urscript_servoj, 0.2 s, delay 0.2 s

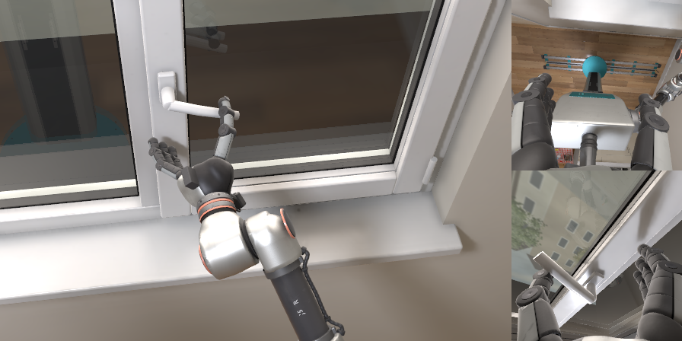R joints 10 50 9 124 -147 37 73, 620 -369 1351, 99 13 4, -7 76 -65, 121, tips 0 -72 144, 23 67 146, 0 67 146, -23 67 146. L joints 158 9 -112 75 -25 103 -30, 328 -11 1621, 0 0 -100, 0 -100 0, 126, tips 0 76 145, 23 -74 147, 0 -74 147, -23 -74 147. Torso joints 892. Camera -206 -311 2381, 57 -12 -81, -14 -99 4
servoj([0.1721, 0.8745, 0.1517, 2.1618, -2.5647, 0.6543, 1.2768]) # right
rq_move(9) # right
set_thumb([0.000, -0.072, 0.144]) # right
set_index([0.023, 0.067, 0.146]) # right
set_middle([0.000, 0.067, 0.146]) # right
set_ring([-0.023, 0.067, 0.146]) # right
servoj([2.7532, 0.1583, -1.9582, 1.3125, -0.4288, 1.7977, -0.5225]) # left
rq_move(0) # left
set_thumb([0.000, 0.076, 0.145]) # left
set_index([0.023, -0.074, 0.147]) # left
set_middle([0.000, -0.074, 0.147]) # left
set_ring([-0.023, -0.074, 0.147]) # left
set_torso([0.892])

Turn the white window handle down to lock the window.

servoj([0.1989, 0.8794, 0.1132, 2.1282, -2.5305, 0.6496, 1.2750]) # right
rq_move(45) # right
set_thumb([0.000, -0.035, 0.149]) # right
